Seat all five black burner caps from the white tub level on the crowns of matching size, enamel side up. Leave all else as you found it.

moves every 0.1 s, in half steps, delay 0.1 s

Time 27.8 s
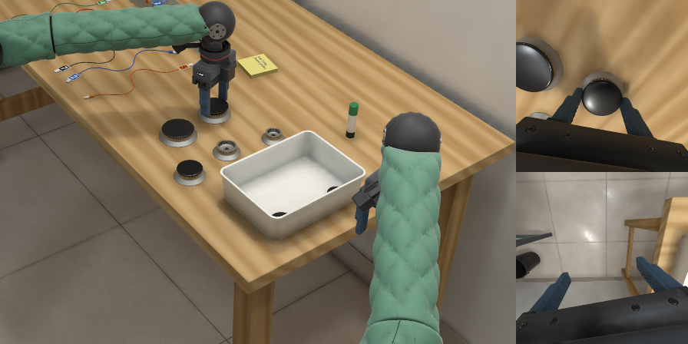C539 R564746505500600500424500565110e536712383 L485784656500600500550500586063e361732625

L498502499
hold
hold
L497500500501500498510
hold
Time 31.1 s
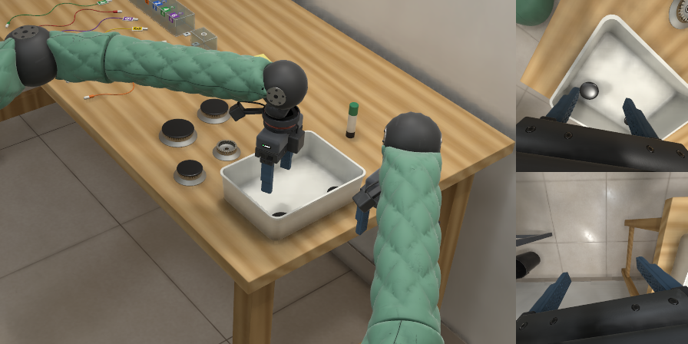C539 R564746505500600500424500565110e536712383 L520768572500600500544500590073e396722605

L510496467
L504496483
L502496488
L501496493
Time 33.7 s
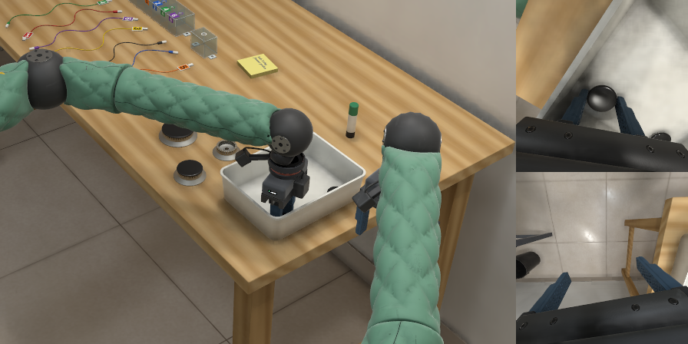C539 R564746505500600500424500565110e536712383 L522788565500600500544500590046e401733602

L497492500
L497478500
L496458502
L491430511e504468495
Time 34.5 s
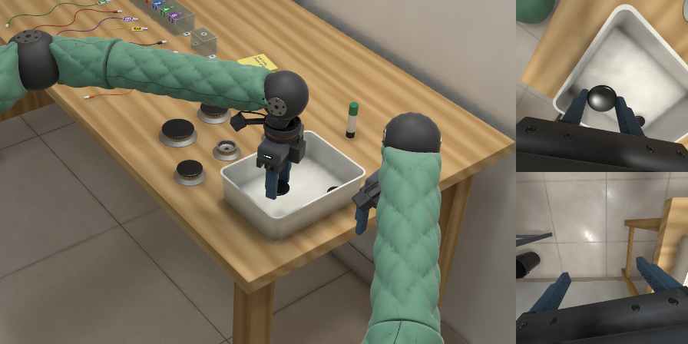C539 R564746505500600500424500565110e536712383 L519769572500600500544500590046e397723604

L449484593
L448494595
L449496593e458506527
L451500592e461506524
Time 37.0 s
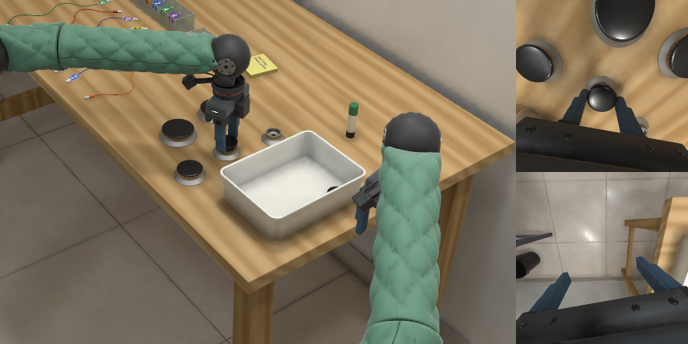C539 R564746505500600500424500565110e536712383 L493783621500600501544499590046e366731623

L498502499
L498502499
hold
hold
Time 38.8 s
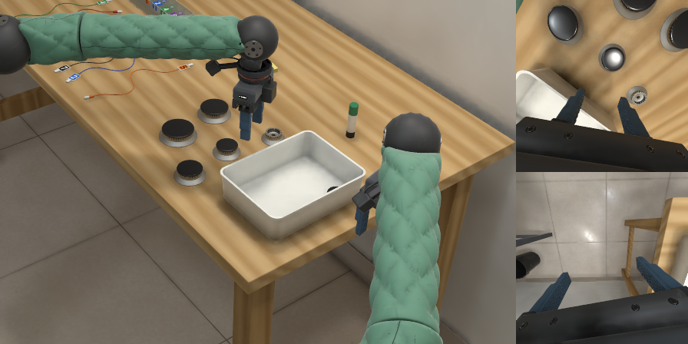C539 R564746505500600500424500565110e536712383 L509767612499600500534500594056e380722616

L593494443500482497500e609502425
L592496442501482498500
L593496440501482498500
L593498443501482498500
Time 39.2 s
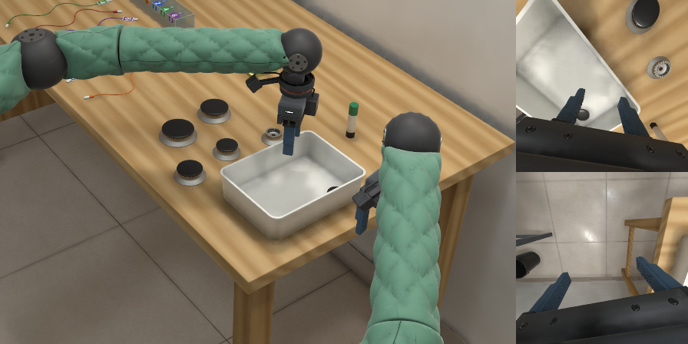C539 R564746505500600500424500565110e536712383 L529767600500600500522500598056e400721602

L584500448501486498500e604504394
L568500458501490498500
L545496472501494498500
L528500479501496498500
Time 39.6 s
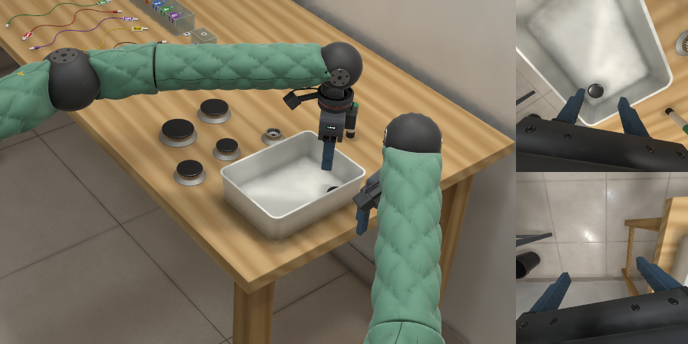C539 R564746505500600500424500565110e536712383 L546767590500600500512500599056e417721585

L513500490
L505498494
L502498494
hold
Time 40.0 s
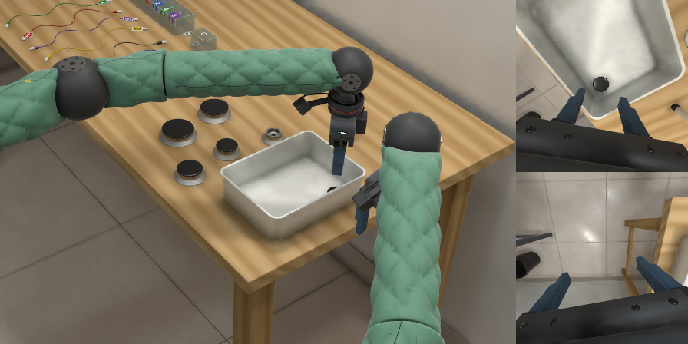C539 R564746505500600500424500565110e536712383 L550767587500600501511499599056e422721578

L498498499498498499500
hold
L494496500500500500500
hold
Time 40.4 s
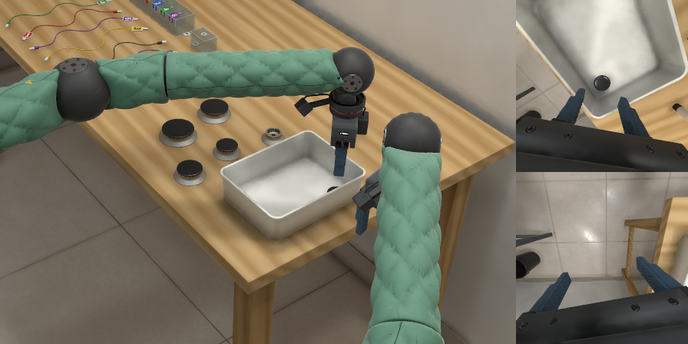C539 R564746505500600500424500565110e536712383 L550768587500600500511500599056e423721578

L496500499500500500492
L496516499
L494534500
L494558500
L494572500
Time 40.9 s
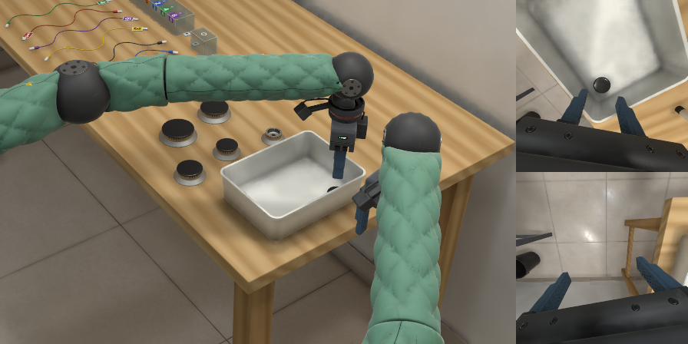C539 R564746505500600500424500565110e536712383 L550771587500600500511500599048e423724578

L496564499e522540477
L496540499
L495524496
L494514498
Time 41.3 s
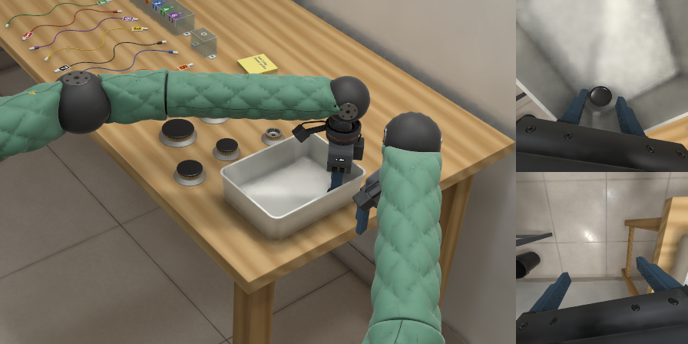C539 R564746505500600500424500565110e536711383 L550785588500600500511500599048e422730580

L497506500
L497502500
hold
hold
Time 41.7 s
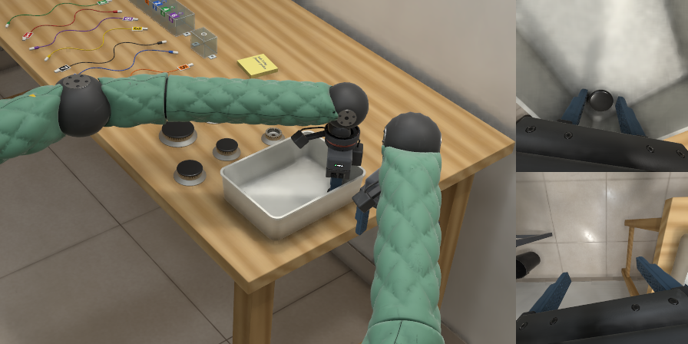C539 R564746505500600500424500565110e536711383 L550787588500600500511500599048e422732580

hold
L496496499500500500481
hold
hold
hold
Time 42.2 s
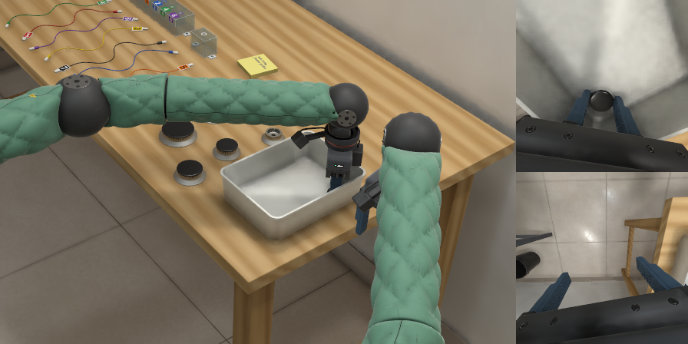C539 R564746505500600500424500565110e536711383 L550787587500600500511500599038e422732580

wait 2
L496486499
L496468499
L497442500
L496414499
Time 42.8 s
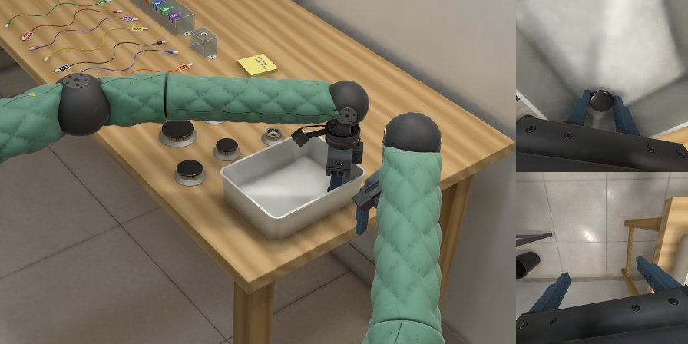C539 R564746505500600500424500565110e536711383 L550785587500600500511500599037e422731580

L489408509
L477426527e505466488
L460456553
L445478577
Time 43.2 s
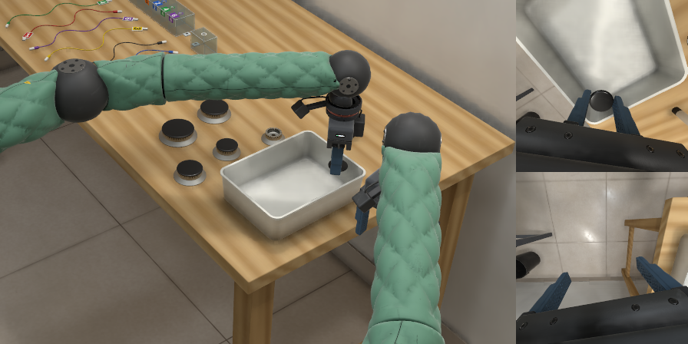C539 R564746505500600500424500565110e536711383 L548769590500600500511500599037e421722581

L436492590
L435498589
L433496590e462508538
L435496589e467502532
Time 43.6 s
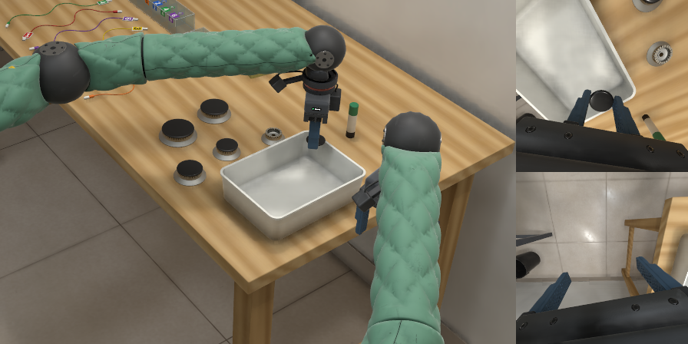C539 R564746505500600500424500565110e536712383 L537767607500600500511500599037e410722593

L436498587
L437506586
L444520578
L458536556
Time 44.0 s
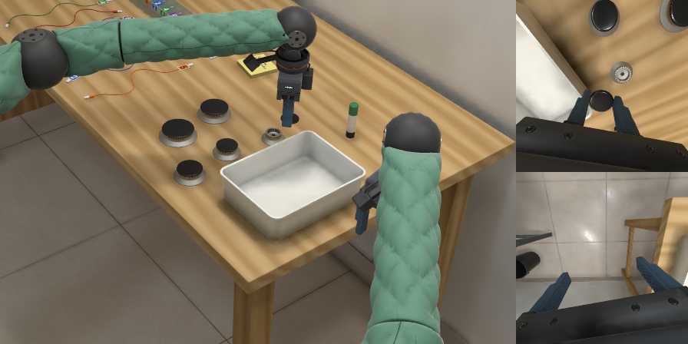C539 R564746505500600500424500565110e536712383 L524767626500600500511500599037e398722603

L474540533
L487532515
L495518503e519514487
L496510499
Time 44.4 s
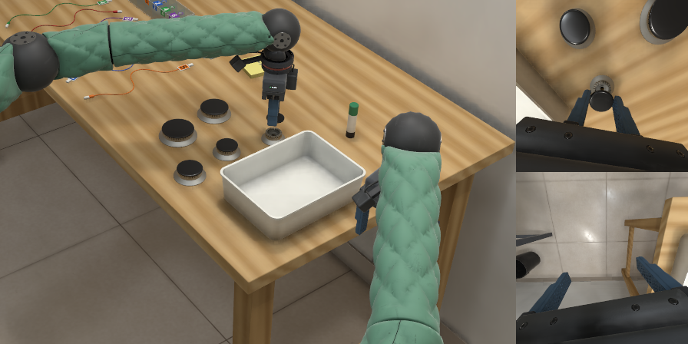C539 R564746505500600500424500565110e536712383 L518775635500600500511500599037e393727608

L496504499
hold
L497500500
hold
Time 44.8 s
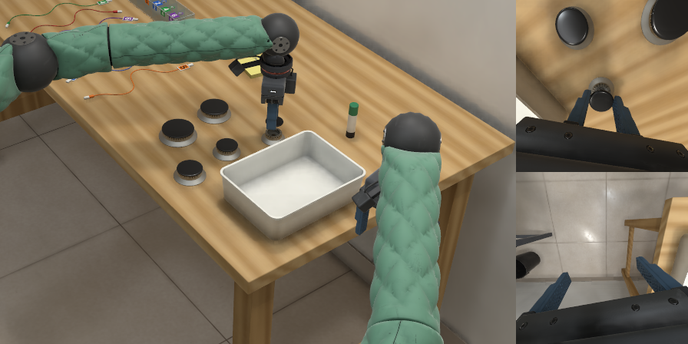C539 R564746505500600500424500565110e536712383 L518777635500600500511500599037e393727608

hold
hold
L496496499
L496498499
L496508499
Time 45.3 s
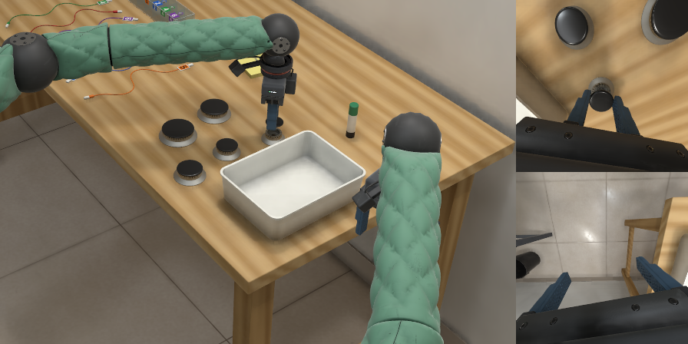C539 R564746505500600500424500565110e536712383 L518778635500600500511500599037e393727608

L496520499
L496524499
L497520497
L498512499
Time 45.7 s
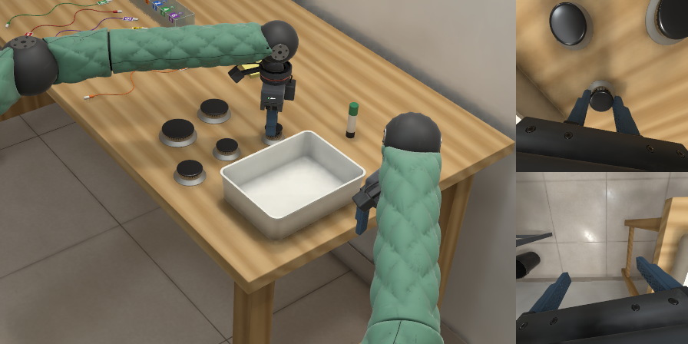C539 R564746505500600500424500565110e536712383 L518782635500600500511500599037e393729608

L497508500
L497504500
hold
hold
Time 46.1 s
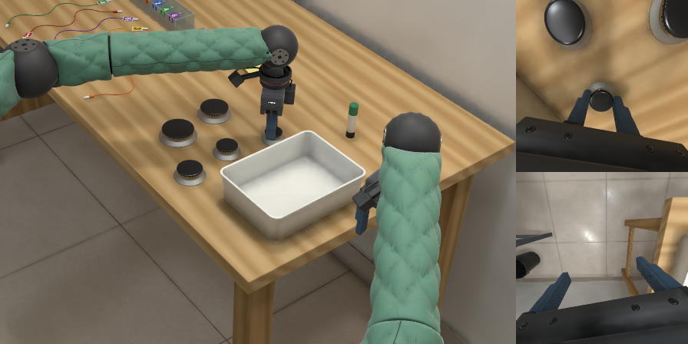C539 R564746505500600500424500565110e536712383 L518784635500600500511500599037e393731608

hold
hold
L496498499500500500511
hold
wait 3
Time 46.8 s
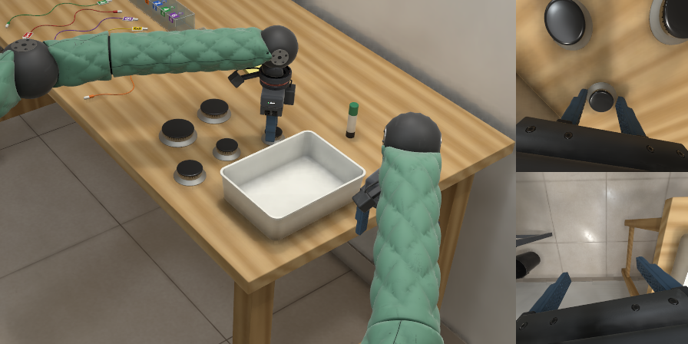C539 R564746505500600500424500565110e536712383 L518785635500600500511500599048e393731608

L498496499
hold
hold
hold
L496478499501500498540
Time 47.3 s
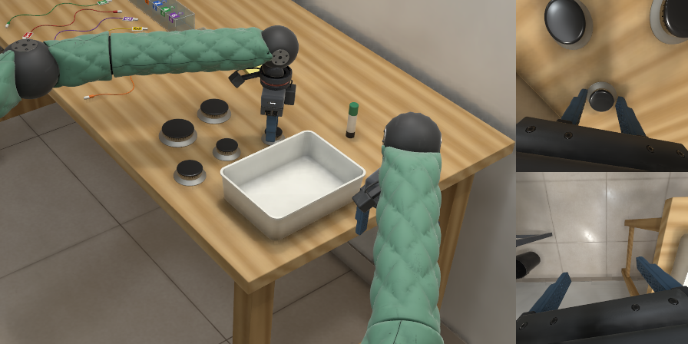C539 R564746505500600500424500565110e536712383 L518785635500600500511500599048e393731608

L496454499501500498540
L493420499500500500540e520464483
L490400499500500500540e520456483
L484402500500500500521e517460486
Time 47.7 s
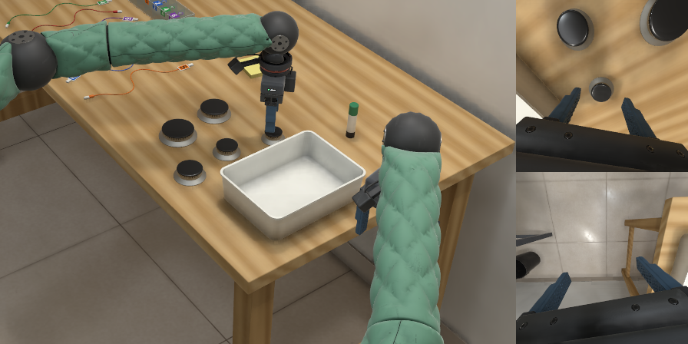C539 R564746505500600500424500565110e536712383 L517774635500600501511499599080e392726608

L479416503e509468489
L477446502
L477468502
L482484500
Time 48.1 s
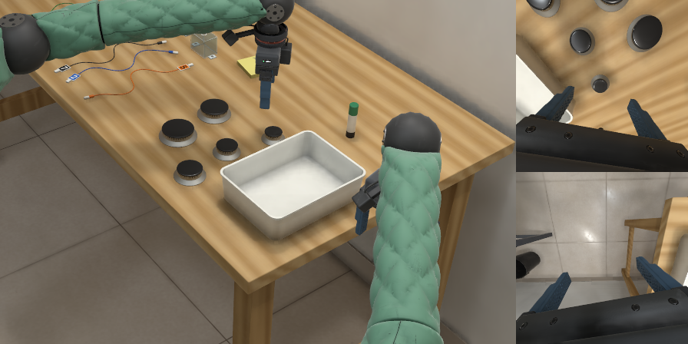C539 R564746505500600500424500565110e536712383 L514759635500600501511499599090e390718609

L486490501
hold
L493496499
hold
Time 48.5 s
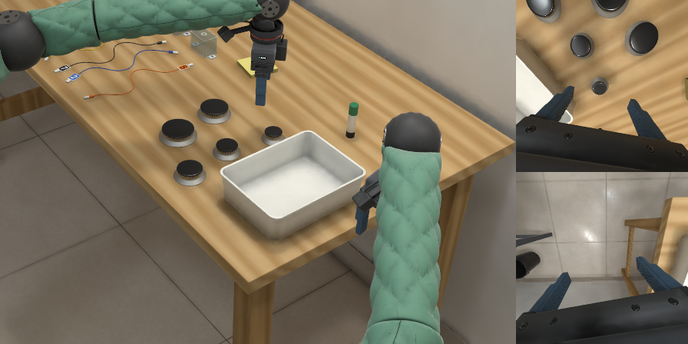C539 R564746505500600500424500565110e536712383 L512758635500600501511499599090e387717611

hold
hold
hold
hold
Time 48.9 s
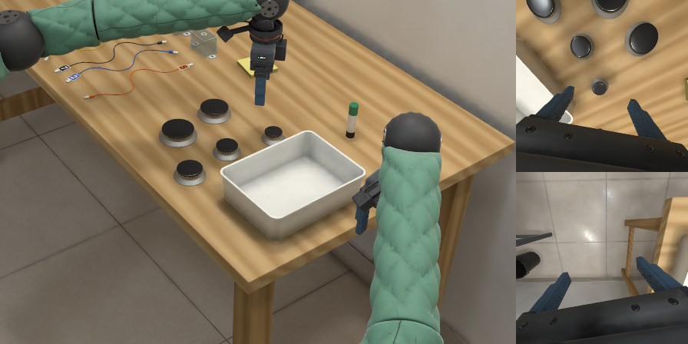C539 R564746505500600500424500565110e536712383 L511758635500600501511499599090e387717611

hold
hold
hold
hold
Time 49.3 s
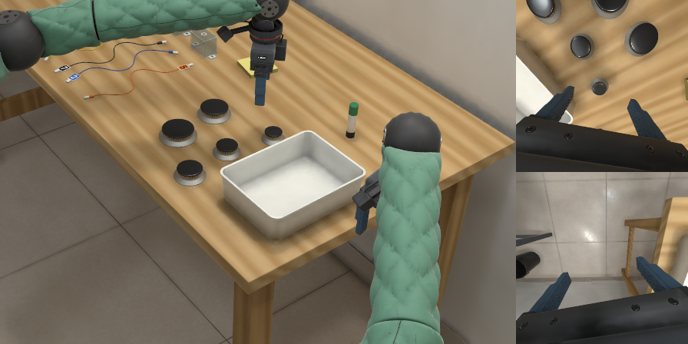C539 R564746505500600500424500565110e536712383 L511758635500600501511499599090e387717611

done
